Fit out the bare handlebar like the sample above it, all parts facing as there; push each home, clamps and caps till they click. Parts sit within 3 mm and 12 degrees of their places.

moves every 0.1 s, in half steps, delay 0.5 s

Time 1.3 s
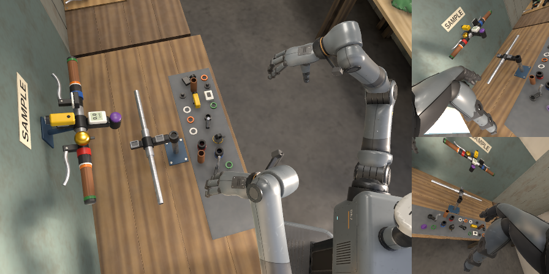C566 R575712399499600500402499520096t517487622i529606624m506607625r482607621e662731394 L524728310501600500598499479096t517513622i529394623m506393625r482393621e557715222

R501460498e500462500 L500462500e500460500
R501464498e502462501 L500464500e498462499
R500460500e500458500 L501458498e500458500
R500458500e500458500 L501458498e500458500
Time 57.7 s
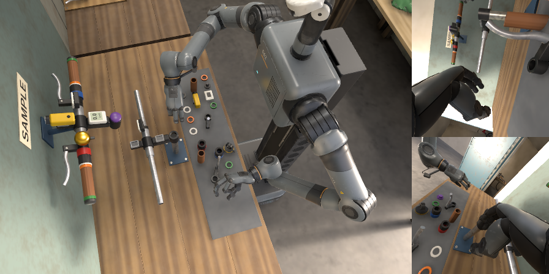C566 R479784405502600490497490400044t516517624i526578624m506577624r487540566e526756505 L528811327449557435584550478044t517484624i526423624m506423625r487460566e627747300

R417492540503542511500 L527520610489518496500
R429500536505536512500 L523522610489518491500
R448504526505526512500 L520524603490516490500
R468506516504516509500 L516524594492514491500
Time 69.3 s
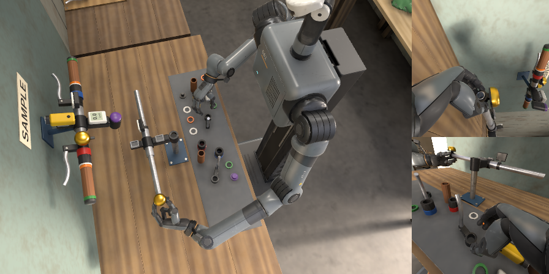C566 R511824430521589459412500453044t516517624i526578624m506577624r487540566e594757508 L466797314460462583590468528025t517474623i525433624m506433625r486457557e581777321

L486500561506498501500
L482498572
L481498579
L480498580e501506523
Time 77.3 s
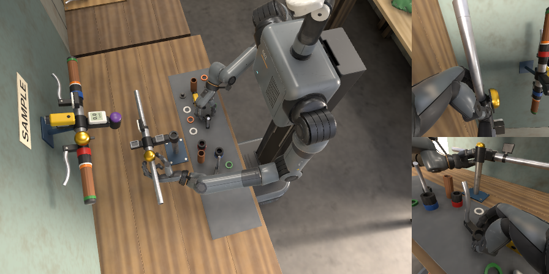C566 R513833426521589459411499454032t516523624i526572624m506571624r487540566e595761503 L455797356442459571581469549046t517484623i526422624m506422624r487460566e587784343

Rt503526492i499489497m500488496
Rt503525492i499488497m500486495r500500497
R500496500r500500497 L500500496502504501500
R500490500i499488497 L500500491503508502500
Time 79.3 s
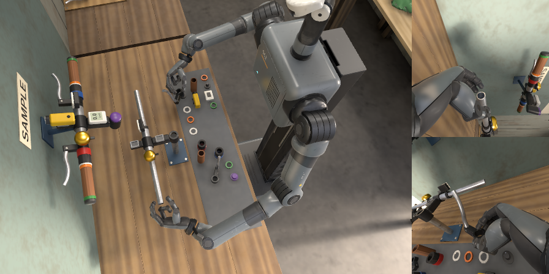C566 R477805446522550416404524489023t517528623i525565623m506570625r486542556e578760513 L466797312459453578590468528045t517484623i526423625m506423624r487460566e581776319

R430490506468522463500t501522493
R436494496469522462500
R439500482471520463500 L501500498
R444506473473518462500
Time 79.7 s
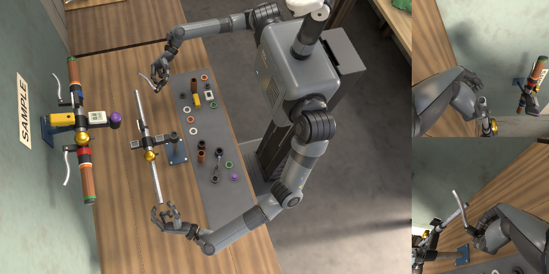C566 R458797454514520403411546497023t518528623i525565623m506570625r486543556e565764511 L467797309459453578591468528045t517484623i526423625m506423624r487460566e580775317

R454510467477514464500
R465510464481510469500
R479508472488508477500 L501500503
R489504482495506485500
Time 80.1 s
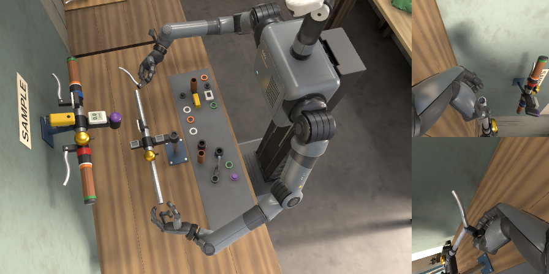C566 R442794454499493400428569495023t518529623i525565624m506570625r486543556e553766507 L467797309459453578590468528045t517484623i526423625m506423624r487460566e580775317

R495502493t499518494i500496499m500484494
Rt498514496i500499500m500486495
R500500500500500500500
hold
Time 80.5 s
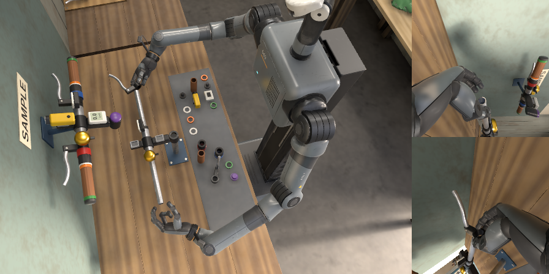C566 R432796447486478404447584488022t518529623i525565624m506570625r486543556e543768502 L467797308459453578590468528045t517484623i526423625m506423624r487460566e580775317

Rt500514496
hold
hold
hold
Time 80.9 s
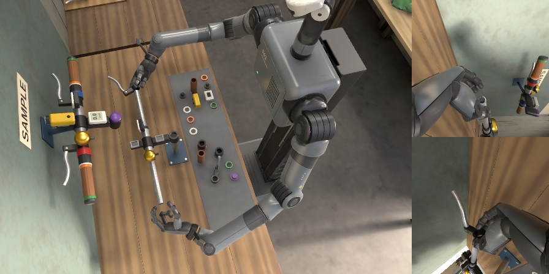C566 R431796446483477404451586488023t517528623i525565624m506571625r486543556e542768501 L467797309459453578590468528045t517484623i526423625m506423624r487460566e580775317

R501498498500504500500
R503498499499508497500
R504500498499510497500
R505500498501512498500
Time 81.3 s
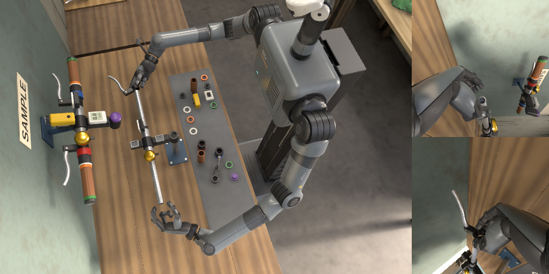C566 R431796446483477404451586488023t516528623i525565624m506571625r486543556e542768501 L467797309459453578590468528045t517484623i526423625m506423624r487460566e580775317

R504498498499512497500
R504498498500512496500
R504498498500512496500t500517495i500498499m500484493
R505498498499512497500t501519494i500497499m500483493
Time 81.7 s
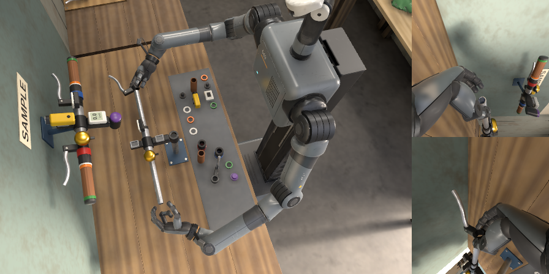C566 R431796446479477405451587490023t516528623i525565624m506571625r486543556e543768502 L467797309459453578590468528045t517484623i526423625m506423624r487460566e580775317

R504498498499512497500t501522493i500496499m500482492
R504498498501512498500e512494511
R504500498501512498500
R504498498499512497500i500496499
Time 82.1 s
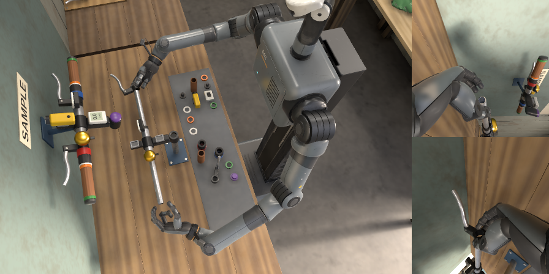C566 R432796445470478407453588495023t516528623i525565624m506571625r486543556e547768503 L467797309459453578590468528045t517484623i526423625m506423624r487460566e580775317

R504498498499512497500
R504498498499512497500
R504498498500512496500
R504498498500510496500
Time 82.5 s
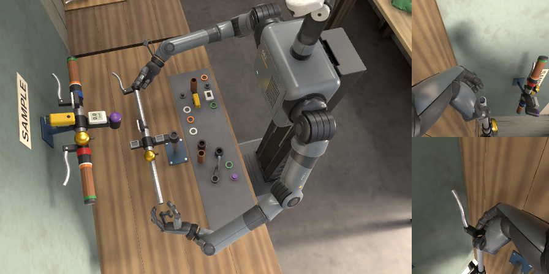C566 R432796445461479410454589499023t516528623i525565623m506570625r486543556e551768505 L467797309459453578591468528045t517484623i526423625m506423624r487460566e580775317

R504498498501510498500
R504498493500508500500
R503500490498506499500e508506491
R504500489e503504495
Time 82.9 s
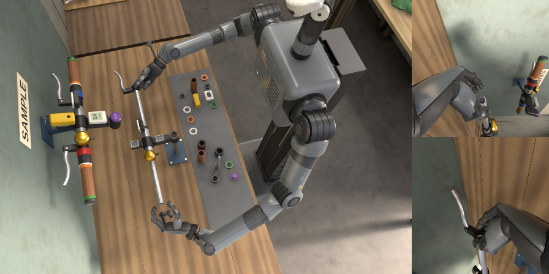C566 R433796444452480414457590503023t516528623i525565623m506570625r486543556e554767506 L467797309459453578590468528045t517484623i526423625m506423624r487460566e580775317

R504500489e504506493
R503500490
R501498489
R501498489
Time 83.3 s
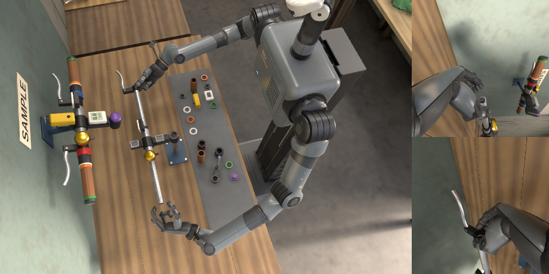C566 R433795443447481418458591506023t516528623i525565623m506570625r486543556e557769504 L467797309459453578590468528045t517484623i526423625m506423624r487460566e580775317

R503500490
R504500493
hold
R500500500
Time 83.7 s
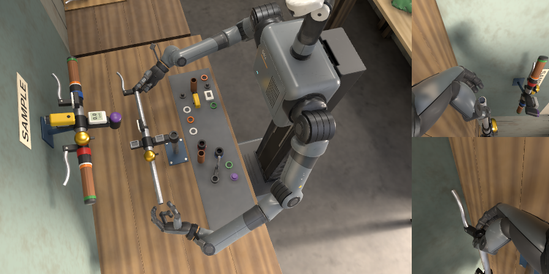C566 R434796441446480418459591506023t516528623i525565623m506570625r486543556e557770503 L467797309459453578590468528045t517484623i526423625m506423624r487460566e580775317

Rt501521493i500496499m500481491
hold
R500498500502498501500t502527490i500494498m500479490
R501498494504494500500t505542479i499485495m500472485r500499501
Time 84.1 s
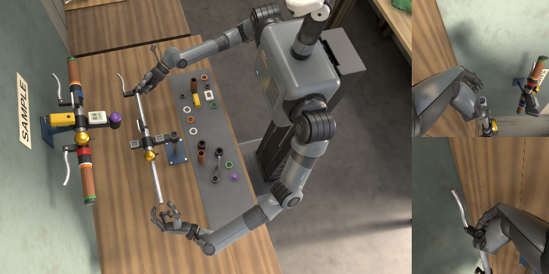C566 R434795439446480418459591506023t516528623i525565623m506570625r486543556e558772501 L467797309459453578590468528045t517484623i526423625m506423624r487460566e580775317

R501498489505488498500t506547473i499482493m500469482
R501498482508480498500t507548473i498480493m500467482
R502498476512474500500i498479492
R505498466513470498500m500466481r500501499 L502500497
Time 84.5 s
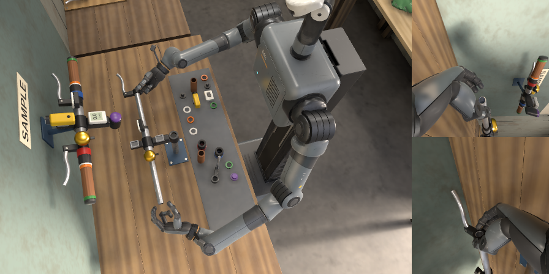C566 R434796439446480418459591506023t516528623i525565623m506570625r486543556e558772501 L467797309459453578590468528045t517484623i526423625m506423624r487460566e580775317

R508498454513470498500
R513498432510474499500t508548471i498476490m500470485 L502502488
R520498408508478498500 L503504486
R529498376504482498500 L504504484
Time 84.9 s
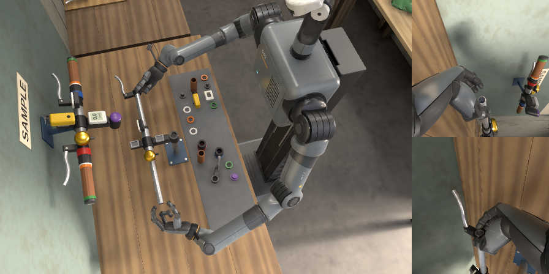C566 R434795438455485412458591506021t517530623i525565624m506571625r487542557e554768505 L467797309459453579591468528045t517484623i526423625m506423624r487460566e580775317

R501496482502500501500 L501508482 B500500500
hold
hold
hold
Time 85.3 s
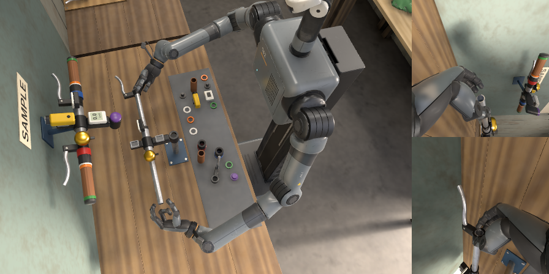C566 R434795438467494406458590509021t518531623i525566624m506570625r486543556e547764509 L466796311460454579591468528045t517484623i526423625m506423624r487460566e579775317

L497498505
R500498484
hold
R501498487
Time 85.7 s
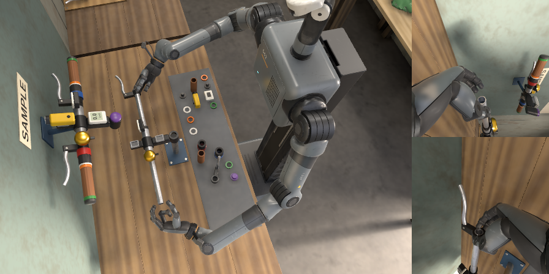C566 R435795438466497406458590512020t519532622i525567624m506570625r486543556e548763510 L466797309460453579591468527045t517484623i526423625m506423624r487460566e579775317

hold
R501498489
R500498491
R501498494
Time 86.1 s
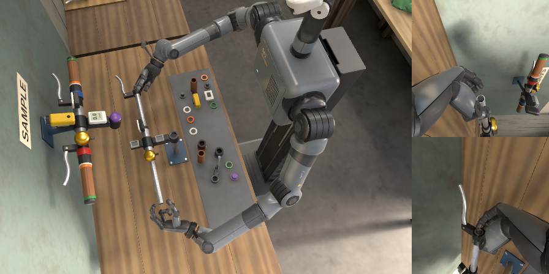C566 R435795438467496406458590511020t519532622i525567624m506570625r486543556e547763509 L466797310460453579591468527045t517484623i526423625m506423624r487460566e579775317

hold
R501498494t504535483i499482494m500478491
R500500496t501511497i500495499m500493498
R500502496t500499500i500501500m500501500
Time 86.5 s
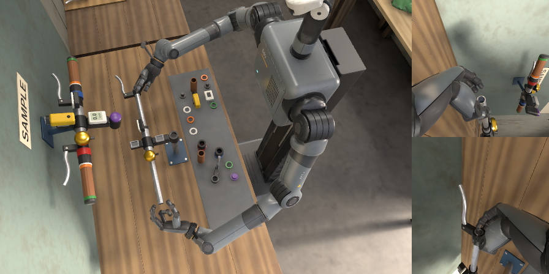C566 R435795438467496406458590511020t519532622i525567624m506570625r486543556e547763510 L466797310460453579591468527045t517484623i526423625m506423624r487460566e579775317

R500504496t500499500i500502500
R498504495t500499500m500501500
R498506496
Rt499502499
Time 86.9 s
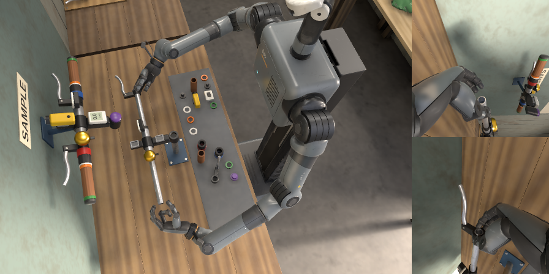C566 R435795438467496406458590511021t519532622i525567624m506571625r486543556e547763510 L466797310460453579591468527045t517484623i526423625m506423624r487460566e579775317

Rt498501500m500497498r500497510
Rt498507499i500498500m500494498r500497509
Rt499515497i500494499m500491497r500499505
Rt501523493i499490498m500489497r500501498
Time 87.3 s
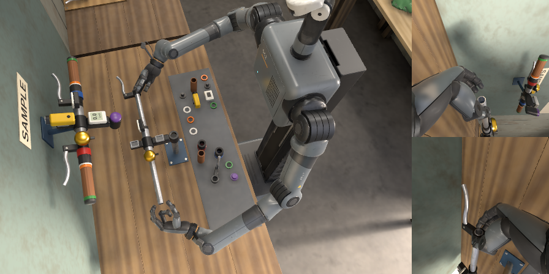C566 R435795438468495405457590510026t519528623i525568624m506573626r486543556e547763509 L466797310460453579591468527045t517484623i526423625m506423624r487460566e579775317

R500502500t501521494i499493498m500490497r500500497
R498506499497500501500t501516495i500496499m500491497r500500497
R499508497495502502500t500512497i500498500m500493498r500500497
R500508496493502501500t500509498i500501500m500495499
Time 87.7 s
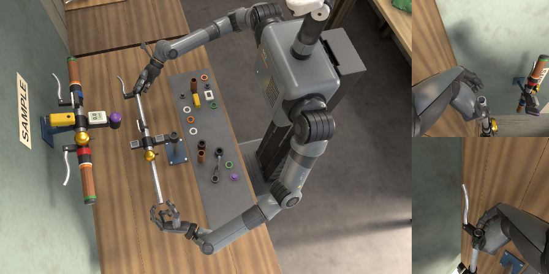C566 R434796438468495405457590510026t518527623i525568624m506570624r487540564e547763509 L466797310460453579591468527045t517484623i526423625m506423624r487460566e579775317

R499510493493500501500t500507498i500502500m500497499r500501497
R501508489t500505499m500498500
R501506487t499505499i500503501m500499500r500501500
R503506486i500502501
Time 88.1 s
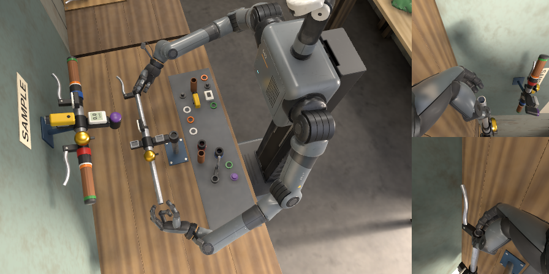C566 R434796438468493406457590509023t518528623i525565624m506570624r487541561e547763509 L466797310460453579591468527045t517484623i526423625m506423624r487460566e579775317

R502504488t500507499i500500501
R502504488i500499500
R502504488r500499501
R502504488t499506499m500501500r500499502
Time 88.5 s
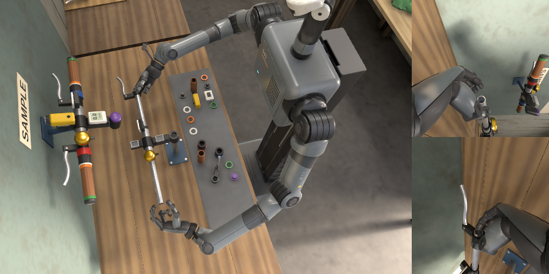C566 R435796437467489406456590505026t518525624i525566624m506569624r487542558e548765508 L466797310460453579591468527045t517484623i526423625m506423624r487460566e579775317

R502504488t499505499i500501500
R501504489r500499502
R501504494t499504499i500501500m500499500r500499502
Rt499506499
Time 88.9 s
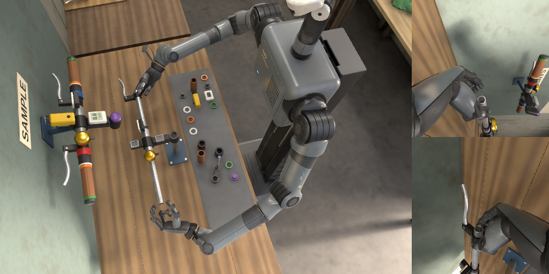C566 R435796434467489406456590505027t519524624i525567625m506569625r487542559e547765507 L466797310460453579591468527045t517484623i526423625m506423624r487460566e579775317

R501504498t499509498i500499500m500497499
Rt499511498i500498500m500497499r500501498
hold
R502504497t499510498r500500497
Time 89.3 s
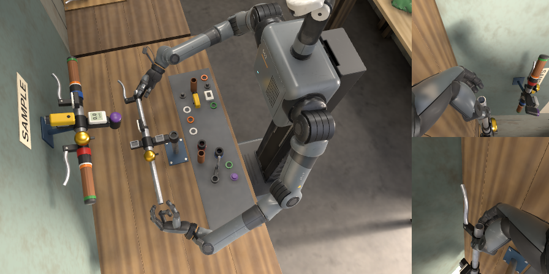C566 R436796432467490406456590505028t519524624i525568625m506570625r487541561e548766506 L466797310460453579591468527045t517484623i526423625m506423624r487460566e579775317

R502504492t499508498m500498499r500501498
R504506484t499507499i500499500m500499500
R507504472t499506499r500501500
R510504462t499506499i500501500r500500502
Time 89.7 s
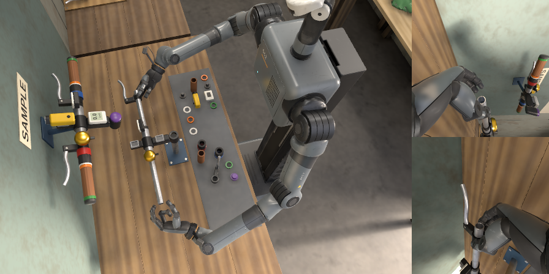C566 R436796432467489406456590505027t519525624i525568625m506569624r487541561e548766506 L466797310460453579591468527045t517484623i526423625m506423624r487460566e579775317

R512504451t499505499m500500499r500499503
R514506443
R515506442t499504499m500501500r500499502
R515504442t499507498i500498499m500499500
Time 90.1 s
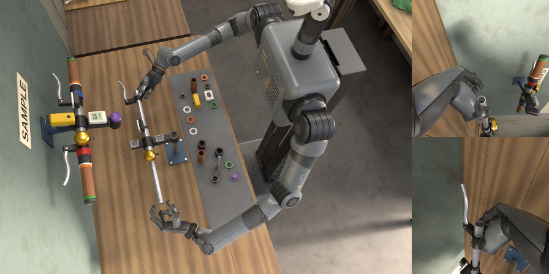C566 R436796430467489406456590505028t519524624i525568625m506569624r487542558e548767506 L466797310460453579591468527045t517484623i526423625m506423624r487460566e579775317

R515504442t499511498i500496499m500497500r500500499
R515504442t499514497i500495499m500495499r500501497
R513504450t500518496i499494499m500494499
R512506459m500495498r500501497
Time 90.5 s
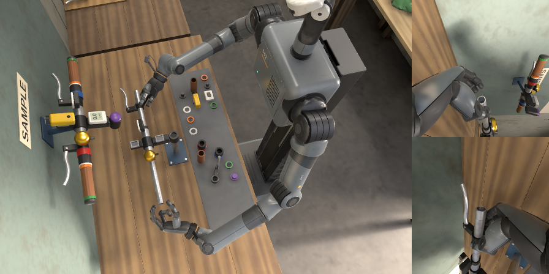C566 R439797419467489406456590505029t519523624i526569625m506569624r487541561e548770501 L466797310460453579591468527045t517484623i526423625m506423624r487460566e579775317

R507506472t499515496i500496499m500496498
R505506482t499512498i500498500m500497499r500501498
Rt499509498i500499500m500498499
Rt499507499i500501500m500499500
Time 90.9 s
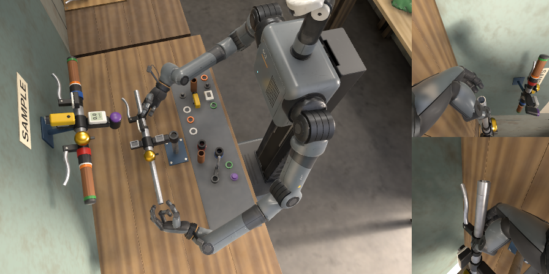C566 R442797407467489406456590505027t519524624i525568624m506568624r487541560e550775493 L466797310460453579591468527045t517484623i526423625m506423624r487460566e579775317

R501506498t499506499r500499501
Rt499505499r500499502
Rt499511498i500498500m500497499r500499504
R500506500502500501500t501528491i499489497m500489496
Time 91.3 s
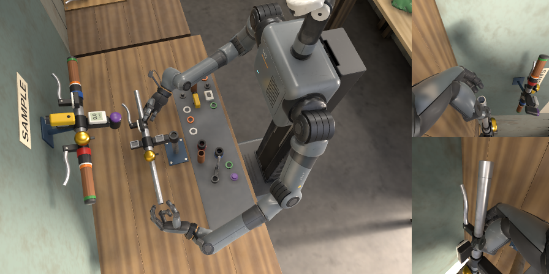C566 R444797402467489406456590505026t519525624i525567624m506568624r486542557e550778488 L466797310460453579591468527045t517484623i526423625m506423624r487460566e579775317

R501506498501500503500t504545479i498479493m500480491r500500501
Rt507553469i498475490m500475487r500500498
R501508498501500503500i498478491
Rt506552469i498476490m500474486r500501497
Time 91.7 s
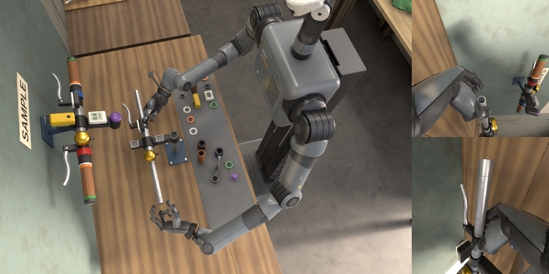C566 R444797402467489406456590505028t518524624i525568624m506568624r487542558e551778488 L466797310460453579591468527045t517484623i526423625m506423624r487460566e579775317

R500508496501498503500
Rr500501498
R500508496499500502500
hold
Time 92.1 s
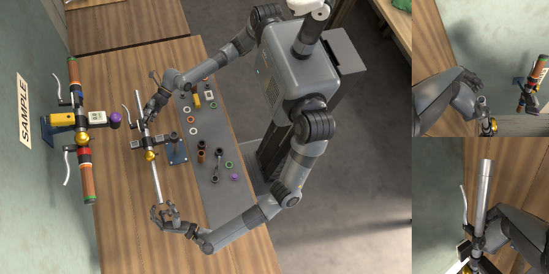C566 R444796402467488406454589505022t519527623i525565624m506567624r487542559e551778488 L466797310460453579591468527045t517484623i526423625m506423624r487460566e579775317

hold
R501508494t504539482i499483494m500481492
R501510489t501512497i500495499m500494498
R503510483502498501500t500499500i500501500m500501500
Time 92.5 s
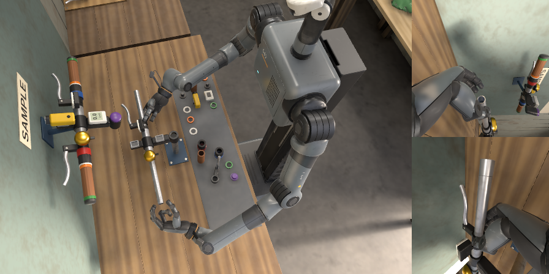C566 R444796402468487406452588505022t519528623i525565624m506567624r486543557e551778488 L466797310460453579591468527045t517484623i526423625m506423624r487460566e579775317

R505510475
R505508471
R508504470t497505499i500504501m500499500r500497510
R509502468t498511498i500498500m500498500
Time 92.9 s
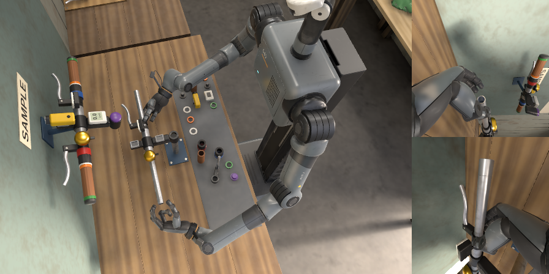C566 R444796402468487406452587504022t519527624i525565624m506567624r486543556e552778487 L466797310460453579591468527045t517484623i526423625m506423624r487460566e579775317

R507502472t499523494i499491498m500492498r500499506
R505504480t503535488i499483495m500487495r500501498
R502504485t504539484i498480493m500485493r500500497
Rt503537485i498479493m500487494r500500497e495500497
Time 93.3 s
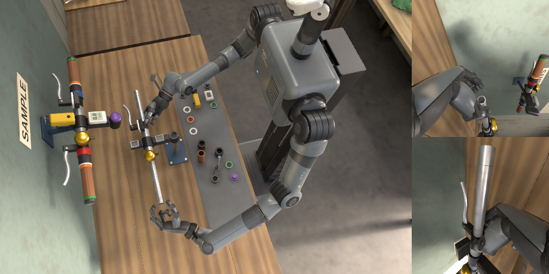C566 R445797397468487406451587504030t520521624i525568624m506568624r486543557e552779485 L466797310460453579591468527045t517484623i526423625m506423624r487460566e579775317

R498506492t503536486i498480493m500488494r500500497
R495506504t503534487i498481494m500489495
R491506516t503531489i499482495m500490496r500500497 L498502495
R488506525t503527491i499486496m500492497r500501497
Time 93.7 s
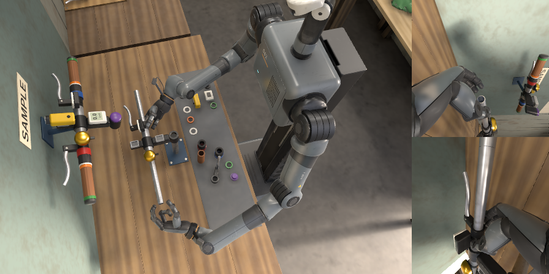C566 R446797394468487406451587504024t519526623i525568624m506564623r487541563e553781481 L466797310460453579591468527045t517484623i526423625m506423624r487460566e579775317

R488504533t503524493i499488497m500494498 L496500502
R487504532t503521494i499490497m500496498
R489504528t504517496i499492498m500498499r500501499 L495500509
Rt505515497i499494498m500501500 L495500509
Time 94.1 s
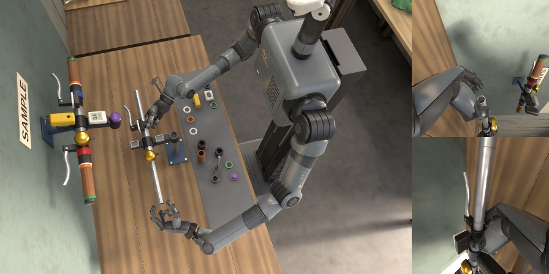C566 R446797394469486406451587504024t518526623i525568624m506564623r487541560e552780482 L466797310460453579591468527045t517484623i526423625m506423624r487460566e579775317

R493504517t505513497r500501499
R496504502t503510498i499490498m500499500
R500502491t503514497i499489497m500497499 L502500497
R502502485t503518495i499487496m500495498 L503500495
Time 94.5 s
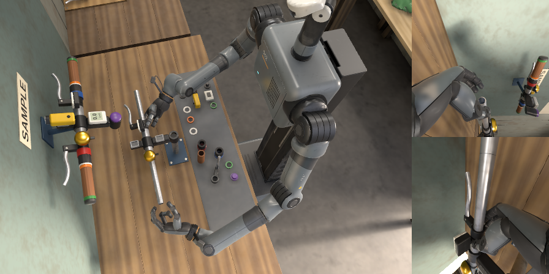C566 R445797396470487406451587504025t516525624i525568625m506563623r487542557e551779485 L467797309460453579591468528045t517484623i526423625m506423624r487460566e579775317

R502502480t502517496i499488497m500497499 L503502495
R502504480t501513496i499492498m500499500
R502504476t496499500i500501501m500506503r500498508 L499502497
R502502471t495499500m500508504
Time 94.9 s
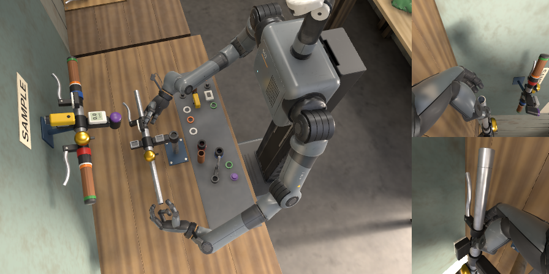C566 R445797399468487406451587504021t519528623i525567624m506563623r486543556e551779486 L466797310460453579591468527045t517484623i526423625m506423624r487460566e579775317

R502502471t493499500i500502501 L499502493
R499500493m500504502r500499505 L499504493 B500500500
Rt492498501m500499500
R498502492t493499500r500500502
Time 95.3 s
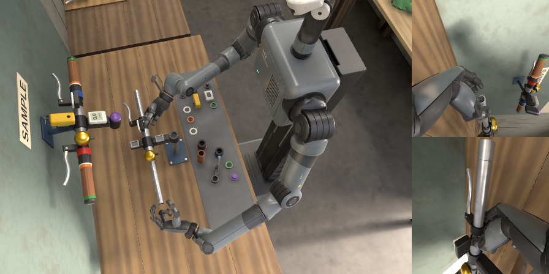C566 R445797397468487406451587504017t521529623i525564624m506560621r486543556e552780484 L466797310460453579591468527045t517484623i526423625m506423624r487460566e579775317

Rt494500500
hold
hold
R505502480t496501500
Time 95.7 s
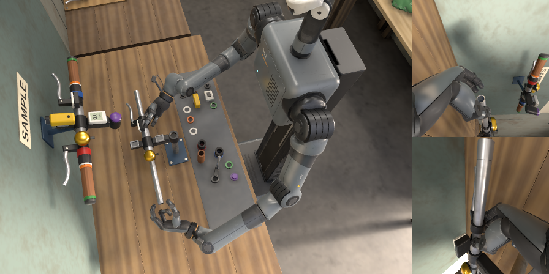C566 R445797397468487406451587504023t518527623i525566625m506568625r487540565e552780484 L466797310460453579591468527045t517484623i526423625m506423624r487460566e579775317

R507500467502498501500
R509502464
R507502460i500499500
R507504456 L500504488
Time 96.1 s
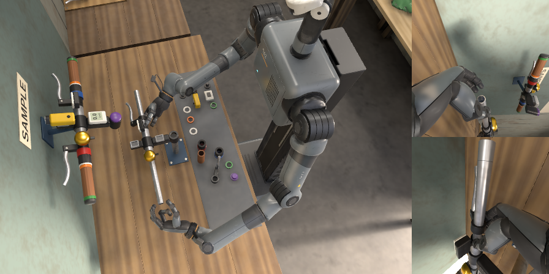C566 R445797397468487406451587504023t516527624i525566625m506566625r487540566e552780484 L466797310460453579591468527045t517484623i526423625m506423624r487460566e579775317

R503500467t499505500
Rt501506499i500496499 L498500499
R500502504t503508499 L499498506
R498502508t504508498 L498500508
